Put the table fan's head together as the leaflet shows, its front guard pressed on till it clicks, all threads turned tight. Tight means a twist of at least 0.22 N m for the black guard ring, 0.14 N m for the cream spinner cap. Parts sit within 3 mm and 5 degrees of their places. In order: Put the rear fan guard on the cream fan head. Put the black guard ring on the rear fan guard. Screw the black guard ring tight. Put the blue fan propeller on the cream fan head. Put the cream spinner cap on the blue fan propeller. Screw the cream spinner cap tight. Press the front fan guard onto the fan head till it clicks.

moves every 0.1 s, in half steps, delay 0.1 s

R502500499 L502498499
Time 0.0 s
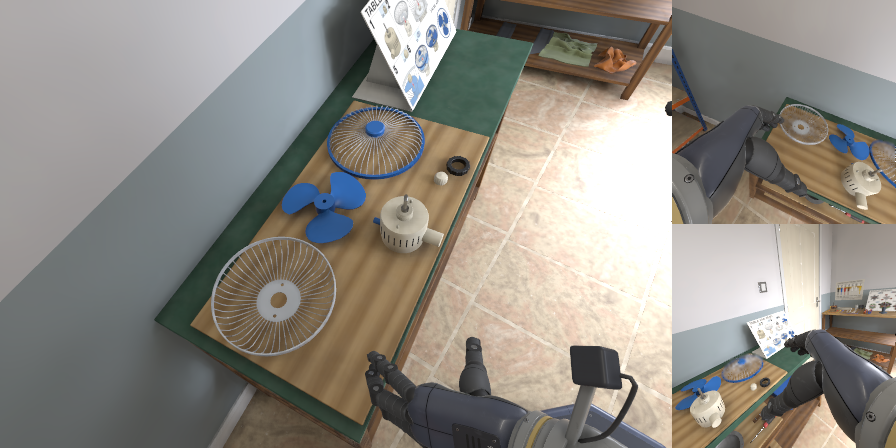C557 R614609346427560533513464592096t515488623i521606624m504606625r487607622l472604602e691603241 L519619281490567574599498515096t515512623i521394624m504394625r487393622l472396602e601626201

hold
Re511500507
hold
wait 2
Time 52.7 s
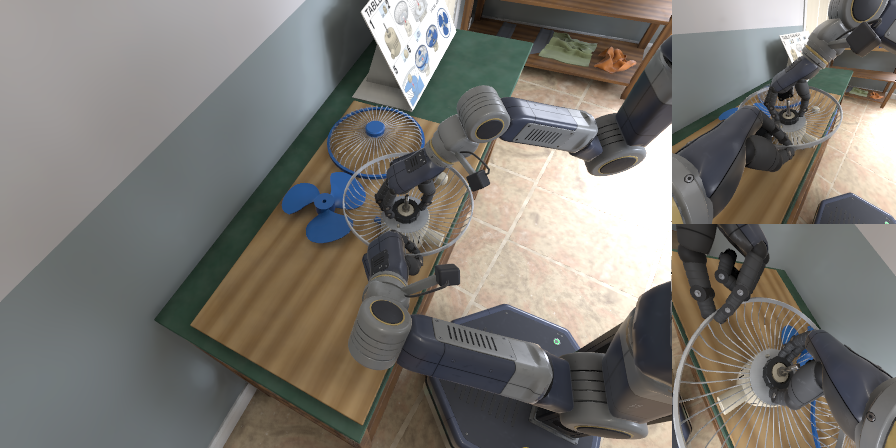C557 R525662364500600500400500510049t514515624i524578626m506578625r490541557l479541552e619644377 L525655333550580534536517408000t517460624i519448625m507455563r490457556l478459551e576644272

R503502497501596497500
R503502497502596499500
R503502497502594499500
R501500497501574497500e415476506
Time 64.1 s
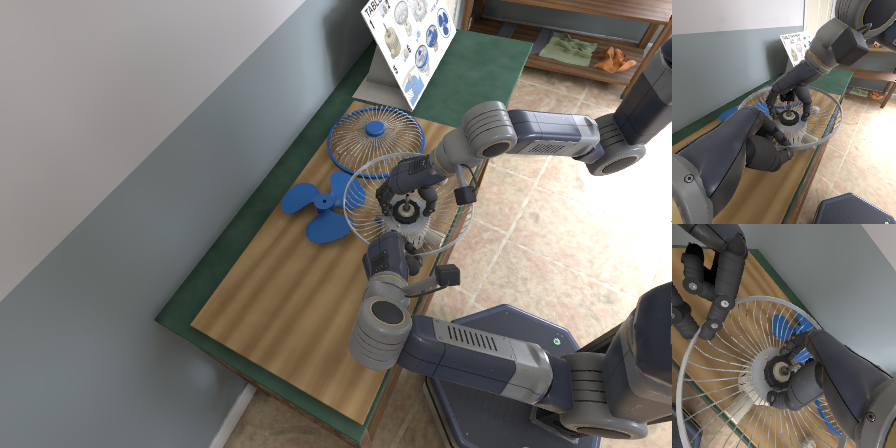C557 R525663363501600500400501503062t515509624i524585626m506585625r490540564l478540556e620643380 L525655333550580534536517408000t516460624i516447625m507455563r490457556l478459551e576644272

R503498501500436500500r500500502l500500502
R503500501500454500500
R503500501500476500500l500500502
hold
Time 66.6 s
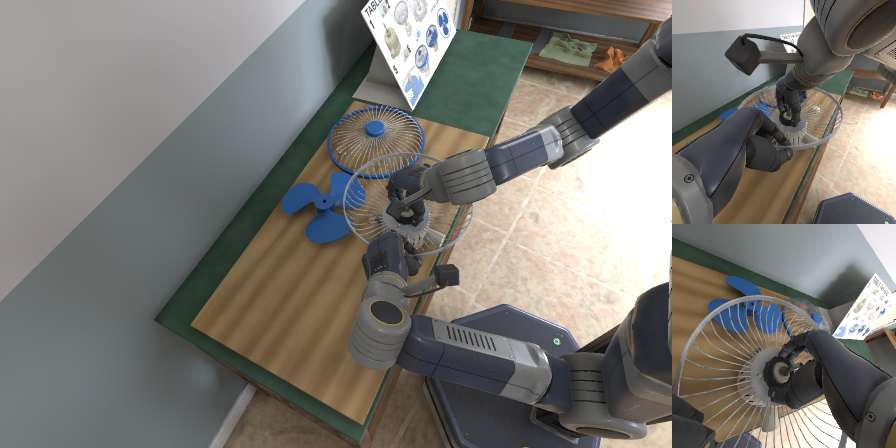C557 R525663364500600500457500590048t516515624i524578626m506579625r490540557l479541552e597639382 L525655332550580534536517408000t515460624i516447625m507455563r490457556l478459551e576644272

hold
hold
R504498501500498500500t500508499i499495499m500496499
R504498501500494500500t499500500i500499500m500499500l500499501
R504498501500488500500t500499500i500502500m500502500
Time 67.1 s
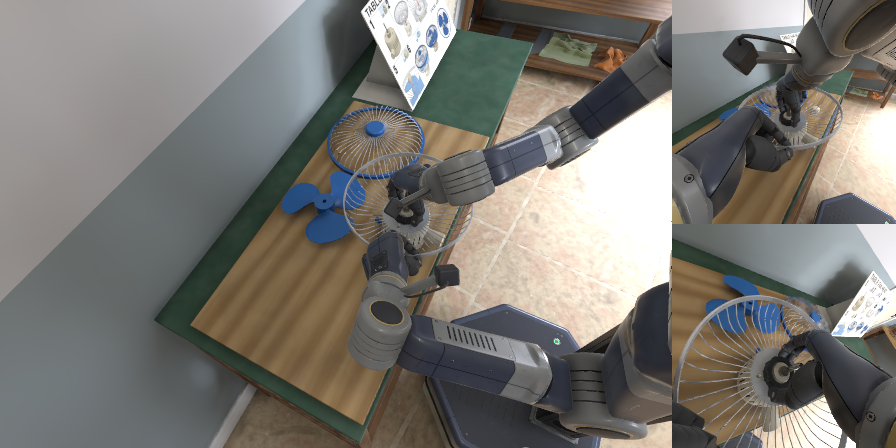C557 R525663364500600500456500590050t516514624i524578626m506579625r490541557l478541551e598639382 L525655332550580534536517408000t515460624i516447625m507455563r489457556l478459551e576644272

R504498499500480500500t500497500i500503500m500503500
R504498499500460500500t499497500i500504500m500504500e535508513
R503498501500440500500t499495500i500505500m500505500r500499502l501500502
R503500501498426501500m500503500
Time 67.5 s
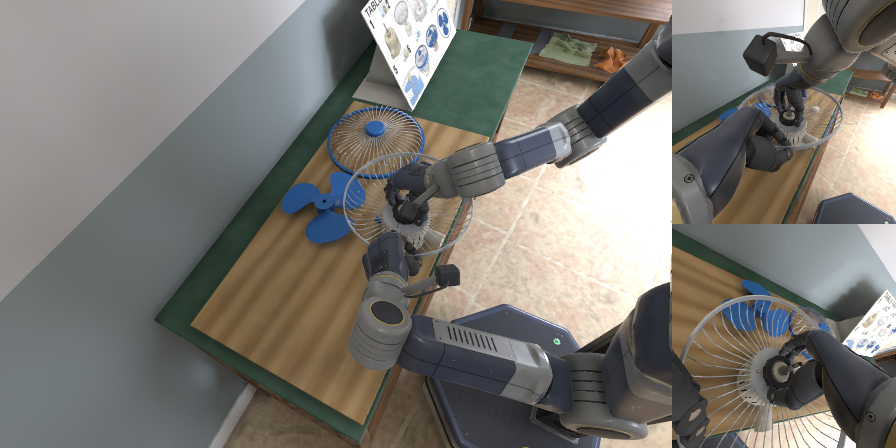C557 R525663364501600500432500573058t516511624i524583626m506583625r491541557l478541552e605641383 L525655332550580534536517408000t515460624i516447625m507455563r489457556l478459551e576644272

R504500499498420501500t499498500i500502500r500499506l501499505
R502498499500418500500r500500504
R502498499501416502500
R502498499499416503500r500500502l500500502e528502496
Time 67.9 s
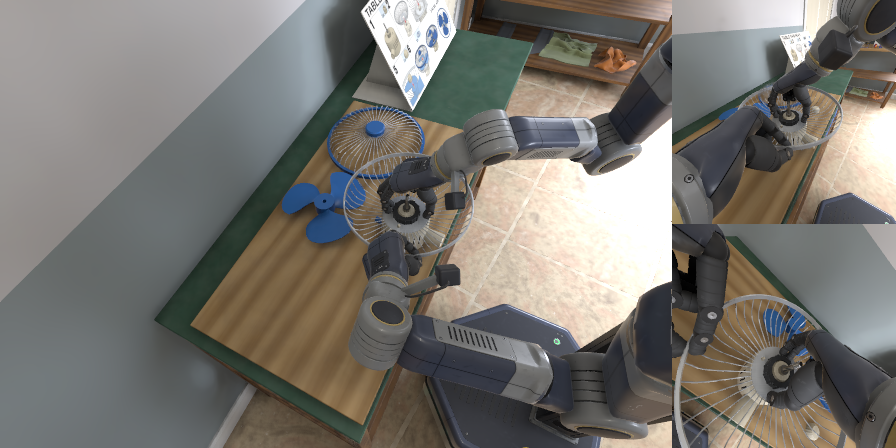C557 R525663364501600500402501519062t515508624i524585626m506585625r491540562l479540557e620644378 L525655333550580534536517408000t515460624i516447625m507455563r490457556l478459551e576644272

R500498500499420503500
R501498502501436502500r500500502l500500502
R503500501500454500500r500500502
R503500501500476500500
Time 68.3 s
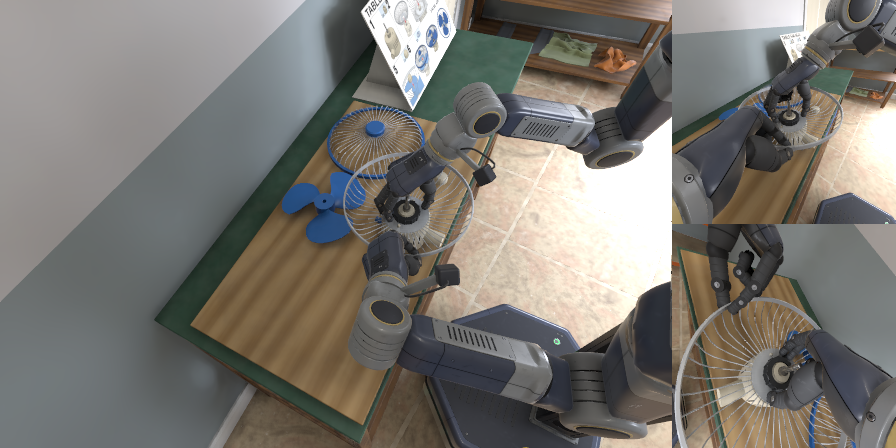C557 R525663364500600500405500470062t515509624i524585626m506585625r491540564l479540559e619642385 L525655333550580534536517408000t515460624i516447625m507455563r489457556l478459551e576645273

Rr499500502l500499501
hold
R504500499500500500500
hold
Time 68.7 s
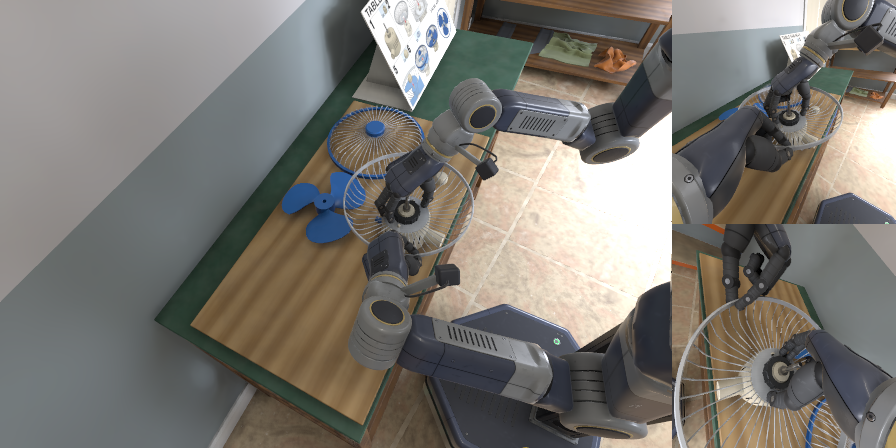C557 R525663364500600500406500467062t515509624i524585626m506585625r490540566l479539560e619642385 L525655333550580534536517408000t515460624i516447625m507455563r490457556l478459551e576645272

hold
R501500497500502500500t500504500i500497500m500496500
R501500497500504500500t500505500i500490500m500495500
R501500497500504500500m500495500
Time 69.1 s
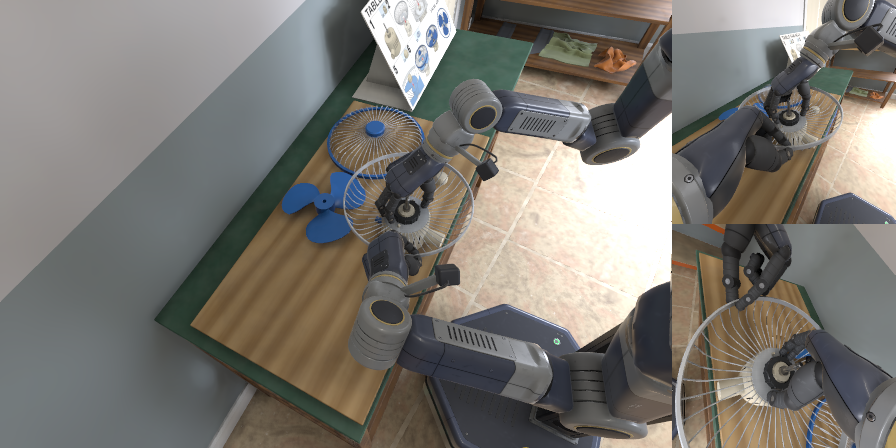C557 R525663364500600500405500469056t515511625i524582626m506582625r490540566l478539560e619642385 L525655333550580534536517408000t515460624i516447625m507455563r490457556l478459551e576645272

R502498499500506500500t500504500i500495500m500495500
R503498501500512500500t500504500i499501500m500501500
R503498501500524500500t500499500m500501500
R502500499500546500500t500504499i499495499m500496499r500500499l500500499
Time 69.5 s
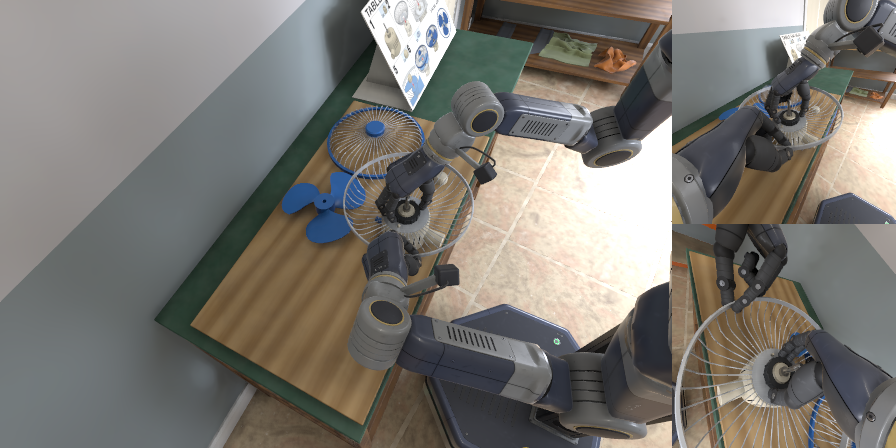C557 R525663364500600500402500479052t515514625i524580626m506582626r490540566l478539560e620643382 L525655333550580534536517408000t515460624i516447625m507455563r490457556l478459551e576645272

R502500499500566500500t500510499i499490499m500492499r500500497l501500497
R502500499502576499500t501516498i499489498m500491498
R502500499502578499500r500500497l501501497
R502500499500578500500r500500497l501501497e450490531
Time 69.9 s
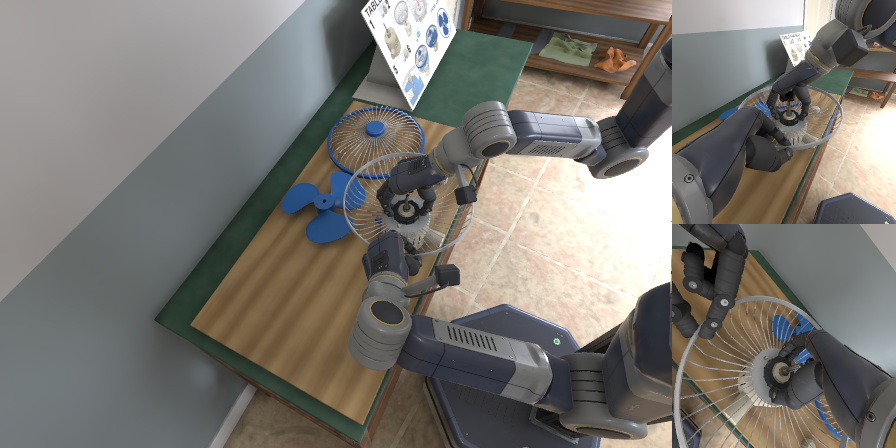C557 R525663364500600500405500533049t514515624i524578625m506579625r490540563l479539557e618643379 L525655332550580534536517408000t515460624i516447625m507455563r490457556l478459551e576645272

R504498501500578500500t502515498i499491499
R504498501500580500500r500500497l500500498
R502498499500576500500r500501497l500500498
R502498499500562500500
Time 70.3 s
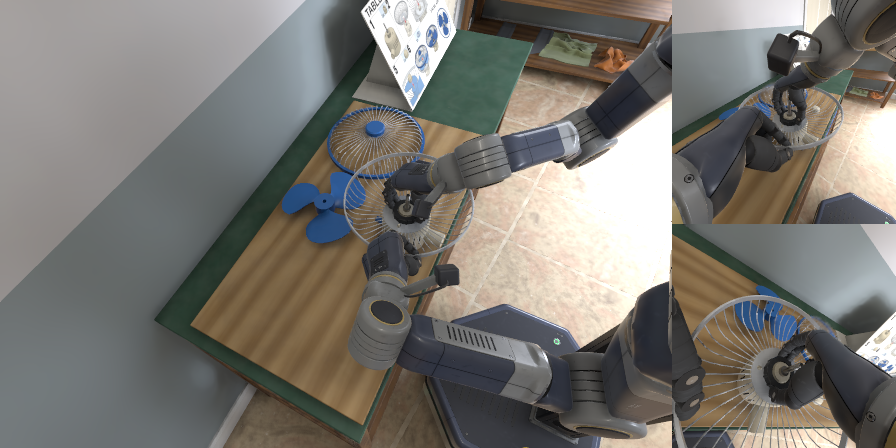C557 R525663364500600500440500580049t514515624i524578625m507579625r490540560l479540554e603640383 L525655333550580534536517408000t515460624i516447625m507455563r489457556l478459551e576645272

R502498499500544500500t504515498r500501497l500501498
R504498499500522500500
R504498501500508500500t510515498m499492498r500501498l500501498
hold
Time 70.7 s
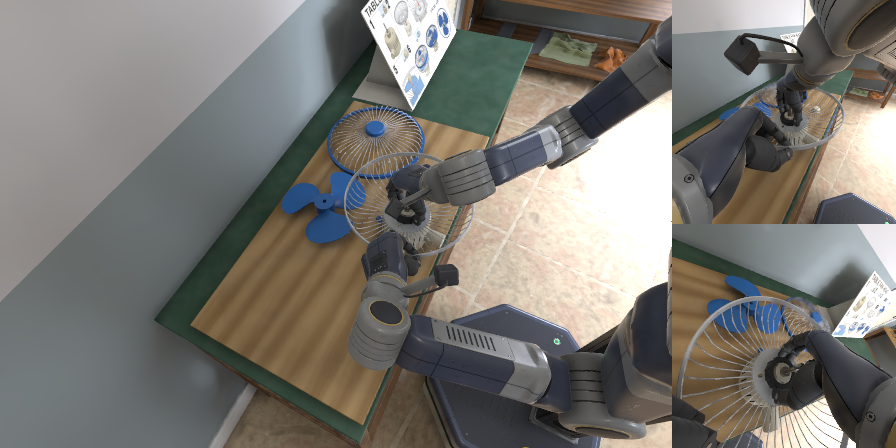C557 R525663364500600500457500590049t509515624i525577625m507580625r490541557l478541552e597639382 L524655333550580534536517408000t514459623i516447625m507455563r490457556l478459551e576644272

Rt512515498r500501499l500501499
R502498499t509511499i498494499m499494499 Lt503491497i502512496
R502496499t503504500i499498500m500498500 L504496499t501497499i501504499
Rt499499500i500501500m500501500r500499501l500499501 Lt500501500i500499500
R502494499t500498500i500502500m500502500 L504494501t500502500i500498499
R502490499500500500500t500497500i500503500m500504500 L504492501t500503500i499497499
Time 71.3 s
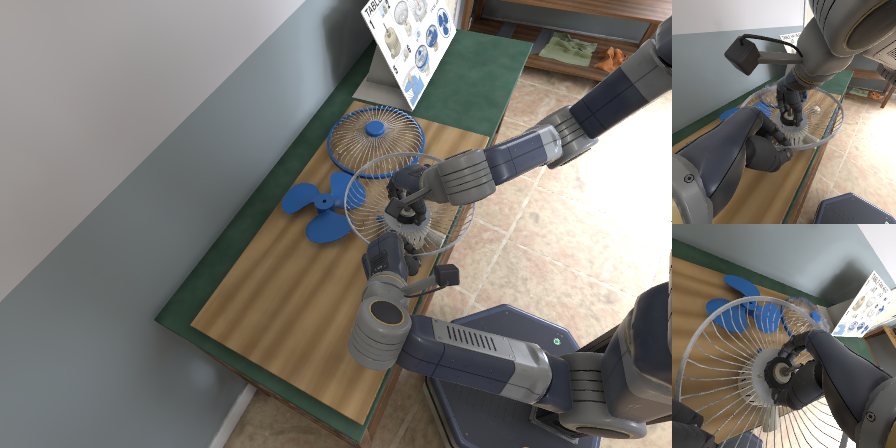C557 R525663364500600500457500590051t509513624i525579626m507581625r490541557l478541551e597639382 L525655332550580534536517408000t514461624i516445626m507455563r489457556l478459551e576644272

R502478499500496500500t500496500i500504500m500504500 L502478499t500504500i499496500
R503466501500492500500t503495500i500506500m500505500r500500502l501499503 L500464500501500502500t501513500i499487500m500501505r500502504l500501502
R503456501498490501500t504496500i499505500m500502500r500501505 L491466512499502504500t501521500i499480500m500501504l501502505
R503450501496490499500t504498500m500501500r500500505 L483474523498504507500t501524501i499476500m500501508r500502507l500501504
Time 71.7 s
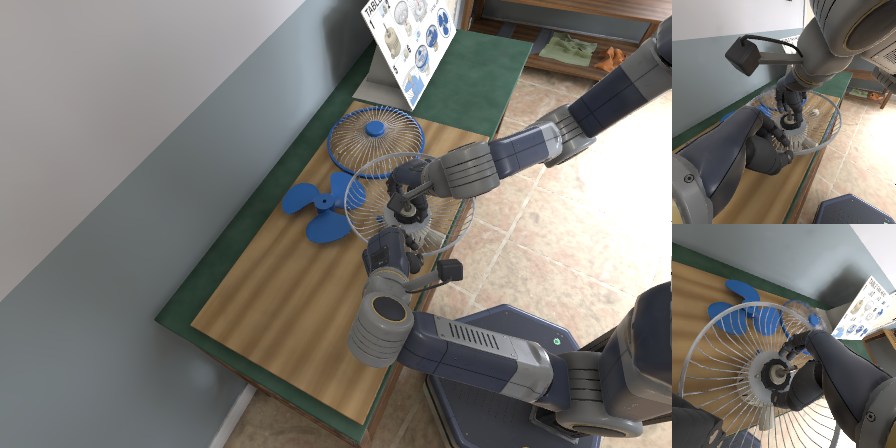C557 R525657364500600500453500588061t511509624i525584626m507585625r490540558l478540553e595638383 L524649333549580534535518408007t514469624i516437625m507456565r490458557l478459552e573645274

R502448499496490499500t503499500l500500502e487496494 L481478528498506507500m500500505r500500504
R511454513494488502500r500500502e513510478 L472482540498508511500m499500506r500500502l500500502
R529470534491486503500r500500502l500500502e546520485 L454490561494512519500m499500504r500500502
R543482554489484504500 L445494577494516524500
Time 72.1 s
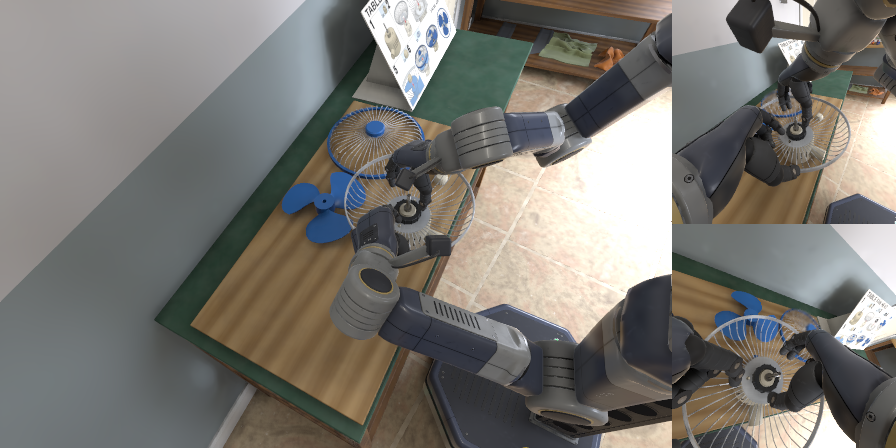C557 R527647366499600495446504584063t514508624i524586625m507586625r490541563l478540556e598639381 L518645341544585530529518406037t515489625i515417625m506456572r490459562l478460556e561644280

R552492573491482503500r500500502l500500502 L441494583494516525500r500500502l501500502
R557498579492480503500r500500502 L441494583493514526500r500500502e431472557
R558498577495478504500l500500502 L440496581493514526500
R555500574501476504500 L442496581494516525500l500500501
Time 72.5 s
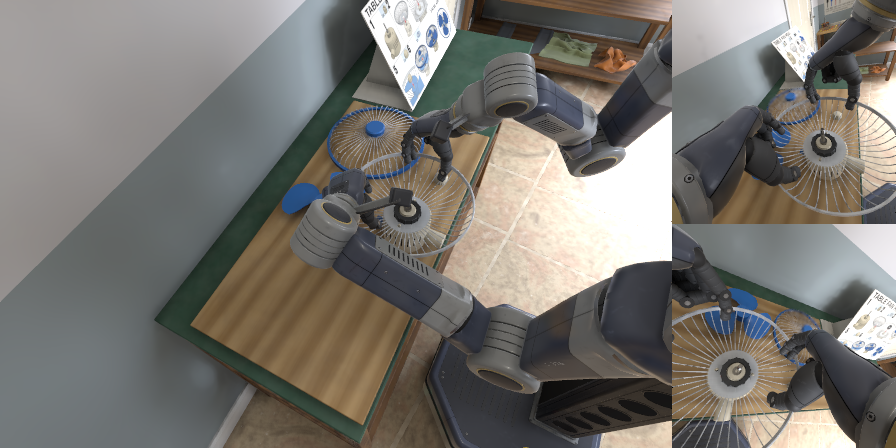C557 R538646382498599487434508575063t515508624i524586625m507586625r490541565l478540558e617644375 L504645359531593520513516402038t515490625i515417625m506457574r490459565l479460558e545638292

R551506569505474502500l501500501 L441496579494516525500r500501501
R543516559507472502500 L444500574495516527500l500501501
R536530551509470501500 L451508565494518530500
R527550539511470500500 L459528556494518530500
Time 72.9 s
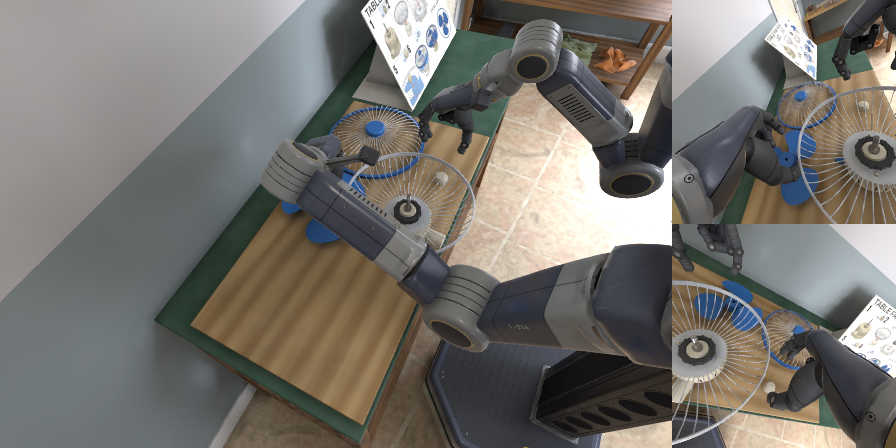C557 R548648396498600490420505560063t515508624i524586625m507586625r490541566l479540559e627644362 L490645376515598512497512401038t515490625i515417625m506457574r490460566l478461559e533628302

R520568525513470500500 L461550550493516528500
R511576513513472500500 L469570539494514525500
R504578505511474500500 L483584523496514525500
R503568501506480500500 L493578509497514522500
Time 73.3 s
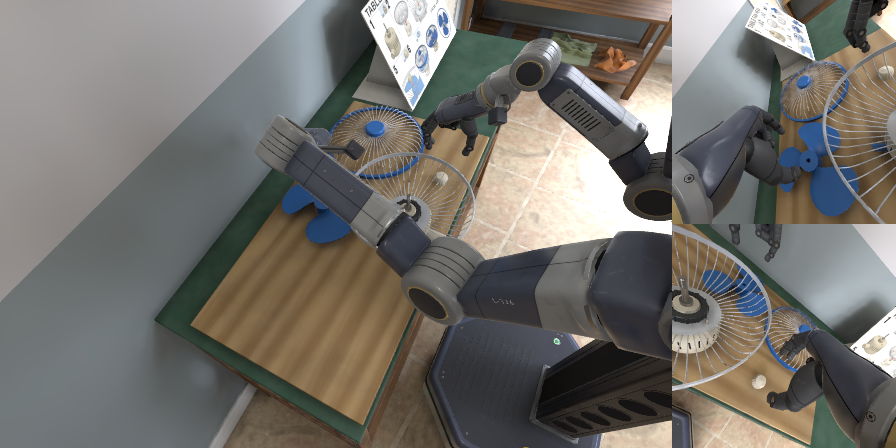C557 R551663402500600498409501541063t515508624i524586625m507586625r490541566l479540559e632642350 L482657386496600505483504402038t515490625i515417625m506457574r490460566l478461560e530624306

R502548499503486501500 L498558501497510516500
R501526497 L501536497497504510500
R501510497500498500500
L504502499
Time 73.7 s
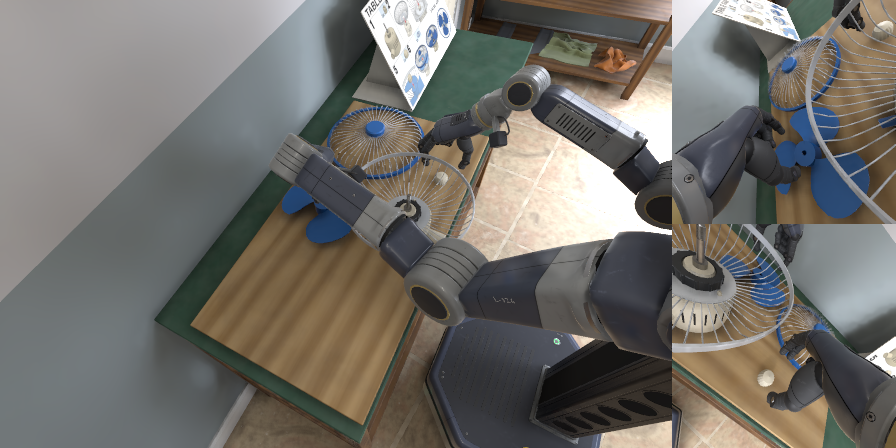C557 R551673402500600500405500533063t515508624i524586625m507586625r490541566l479540559e633642348 L481669387487599503477500403038t515490625i515417625m506457574r490460566l478461560e531625306

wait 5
R501498497
hold
hold
R502498499
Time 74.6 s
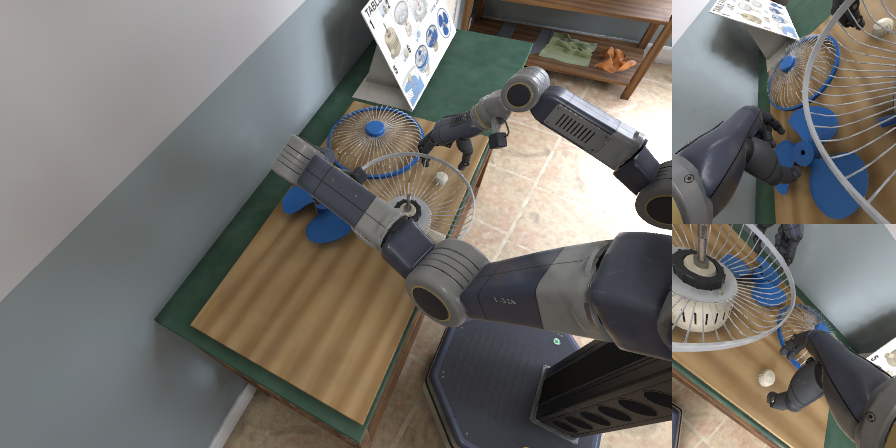C557 R551673402500600500405500532063t515508624i524586625m507586625r490541566l479540559e633642348 L481669387487599503477500403038t515490625i515417625m506457574r490460566l478461560e532625306

R502500499t500506500i500496500m500496500 L501502497
R502514499i500495500m500495500 L499516498
R502532499m500495500 L499534498
R502542499t500505500i500495500m500495500 L501544497
R501546497503498501500t500502500i500499500m500499500 L501550497
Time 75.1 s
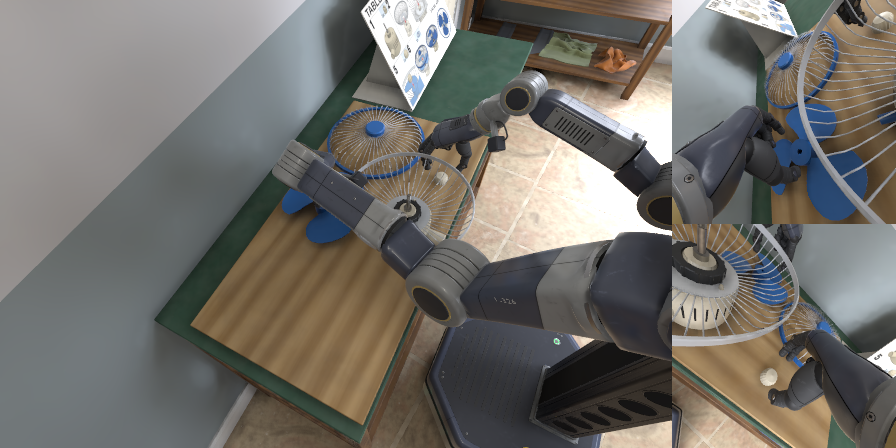C557 R551678402500600500405500532053t515513624i524581626m507581625r490541566l479540559e634641346 L481674387487599503477500403038t515490625i515417625m506457574r490460566l478461560e532625306

R501536497t501507500i500496500m500497500r500500499l500500499 L499540498
R502524499t500501500i500499500m500499500r500499500l500499500 L499524498
R502512499t501507499i500495499m500495499r500500499l500500499 L501510497
Rt500498500i500499500m500499500r500500501l500500501
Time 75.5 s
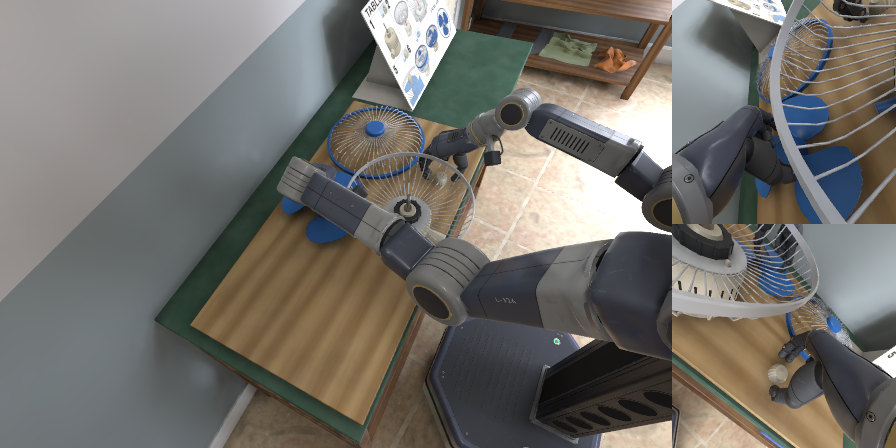C557 R551685402500600501405500532045t515518624i524578626m507578625r490540566l479539559e635641345 L480682386487599503477500403038t515490625i515417625m506457574r490460566l478461560e532625306

Rl500500501
hold
hold
hold
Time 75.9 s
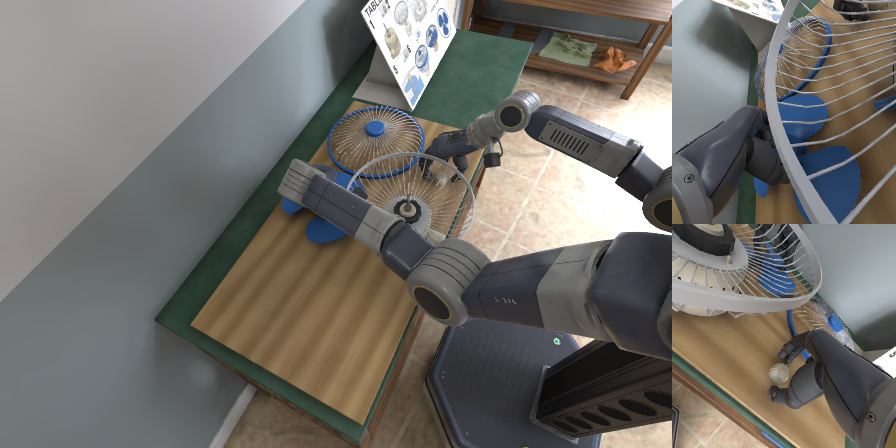C557 R551685402500600501405500532046t515516624i524577626m507577625r490540566l479539560e635641345 L480682386487599503477500403038t515490625i515417625m506457574r490460566l478461560e532625306

Rt500508500i500491500m500492500 Lt500493500i500509500
Rt500512500i500488500m500488500 Lt500489500i500512500
Ri500487500m500488500 Lt500489500i500512500
Rt500509500i500494500m500495500 Lt500490500i500501500
Rt500500499i500499499m500499499 Lt501498499i501504499
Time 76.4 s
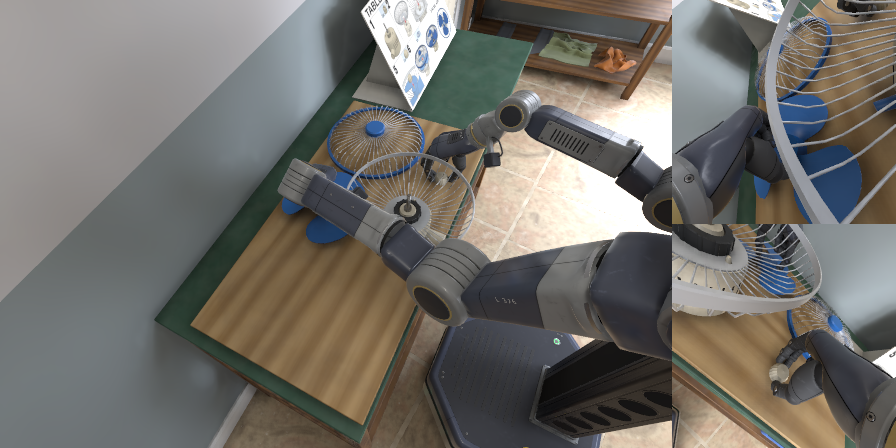C557 R551685402500600501405500532027t515525625i524566626m507567626r490540566l479539560e635641345 L480682386486599503477500403027t514482625i514424626m506457574r490460566l478461560e532625306

Rt501507498i499497498m499497498r500500498l500500498 Lt501493498i501511498m500500498r500499498l501499498
Rt501513496i499493498m499493497r500500497l501500497 Lt501488497i502519496m501500497r500500497
Rt502516496i499493498 Lt501485497l501499497
R502496499500498500500i499492498m500492497r500500497l501501497 L502488499t501483497i502517497m500500497r500500497
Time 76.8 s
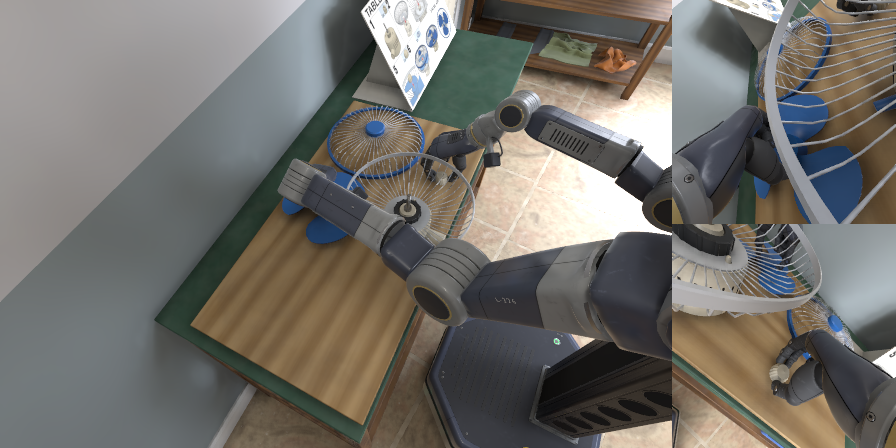C557 R551685402500600501405500532025t515526624i524565625m506566625r490540564l479539557e635641345 L480682386487599503477500403026t515483624i515426625m507457571r490460564l479460557e532625306

R501490497500494500500r500500497 L499470498m500500497r500500497l501500498
R501484497500492500500l500500498 L493446494m500500497l500500498
R502478499500488500500t501515496m500493498r500500497l500500498 L484424487t502483497m500500497r500500497l500500498
R502470499500486500500 L476412481
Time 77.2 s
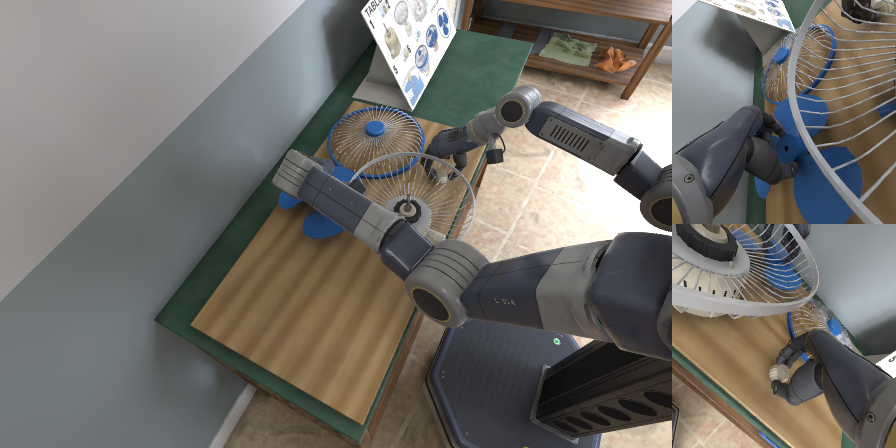C557 R551682402500600501403500526025t515526624i524565625m506566625r491540561l479540555e634641347 L478671385486599503477500403026t515483624i515427625m506457568r490460561l479460555e531625305

R502464499500484500500r499500497l500501498 L470408477500498500500m500500497r500499497l500499498
R503462501500482500500 L476406481500492500500
R505466502498480501500 L488402491500484500500
R505468502498480501500r500501498l500501498 L509404495500478500500m500499498r500499498l500499498
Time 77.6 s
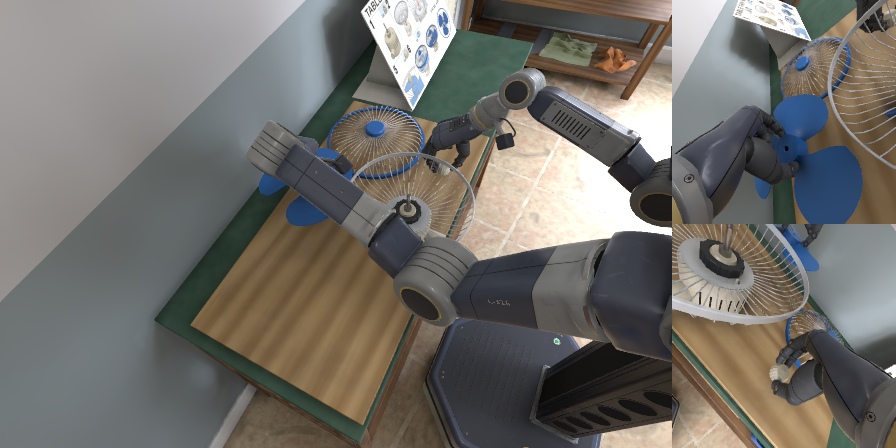C557 R552674403500600500401500512025t515526624i524565625m506566625r490540558l478541553e632642351 L473651382486599503483501401026t515483624i515427625m506457565r490459558l478459553e527621305

R505470502500480500500 L531412491500474500500
R503468503500478500500 L555438482499474498500
R503466503500478500500 L578468474499474498500t501483497m500499499r500499499
R505464502500480500500r500502499 L593492468498474501500
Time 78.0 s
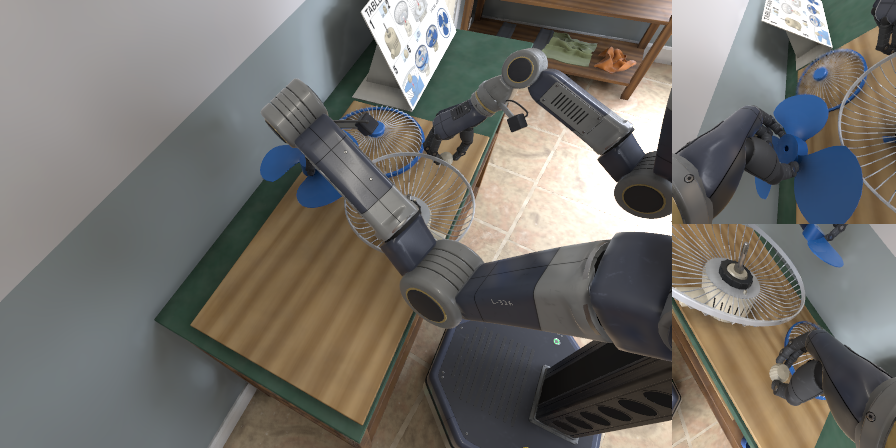C557 R552667403500600500400500496025t515526624i524565625m506566625r490541557l478541551e628644357 L484637378486599500503501400027t515483624i515427625m506455563r490458557l478458551e532627304

R505464502499480498500 L596500467498476501500
R504464505499480498500 L598500466499478498500
R504464505500480500500 L596502467499478498500
R503464503500480500500 L597502469498478501500
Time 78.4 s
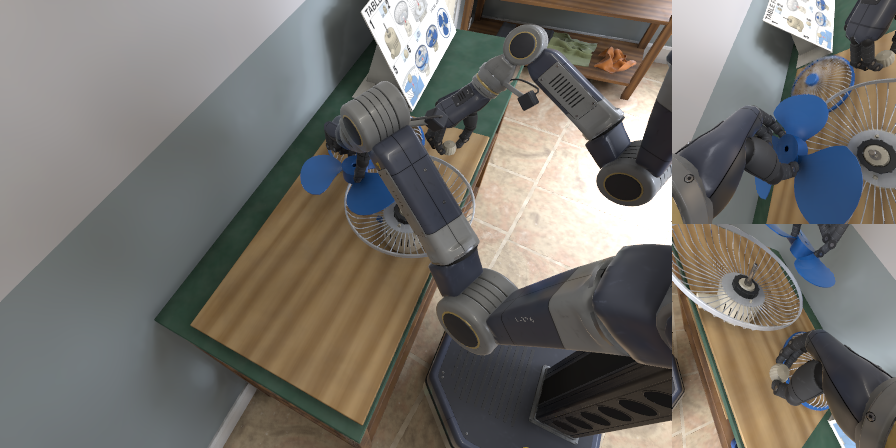C557 R553659405500600500402500480025t515526624i524565625m506566625r490543556l478541551e624645365 L505636371486599498522501402027t515483624i515427625m506455563r490458556l478458551e545636297

R503466503500482500500 L599502468498478501500
R505470502500484500500 L587506470499478498500
R504476501498486501500 L564512477499482498500
R502482499500488500500 L539520486498488501500
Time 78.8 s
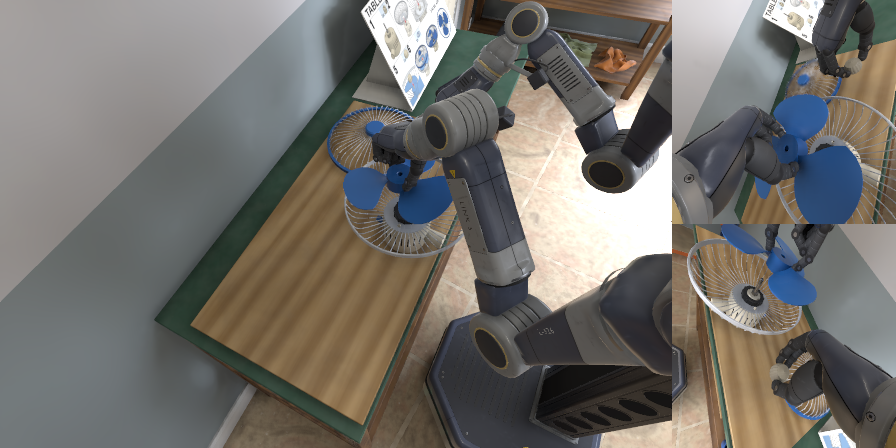C557 R554653405500600500405500468025t515526624i524565625m506566625r490543556l478541551e620644372 L524638365487599496537501407027t515483624i515427625m506455563r490458556l478458551e556641291

R500486500499492498500 L519524493498492501500
R499490498499494498500 L508520497499494498500
hold
L501502497
